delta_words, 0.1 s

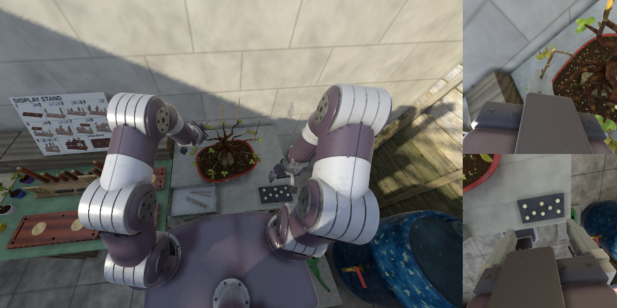R 229 683 327, 4 99 13, 99 -6 13, 94. L -142 618 549, 7 66 75, 71 49 -50, 2. Base. Camera 892, 0 83 55, 100 0 0

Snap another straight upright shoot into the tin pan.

R right 1 tipaway 0 L right 7 down 3 near 2 tipnear 1 ccw 2 tipright 4 close 2
